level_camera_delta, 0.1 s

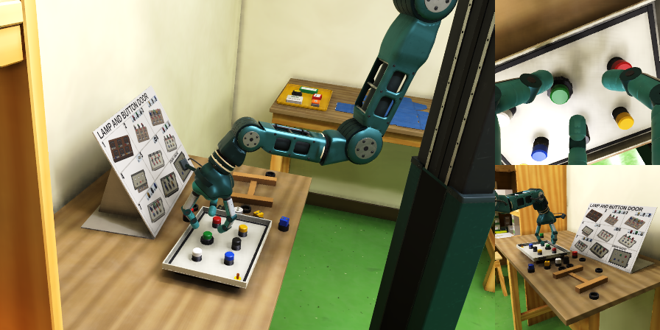R -34 620 1017, -3 99 15, 90 -4 43, 53, tips 0 -35 152, 30 18 152, -30 17 152. Base. Camera 696, 4 42 91, 100 -9 0

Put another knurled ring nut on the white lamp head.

R502487541537472502499t500501500i500499500m500500500 B500500500
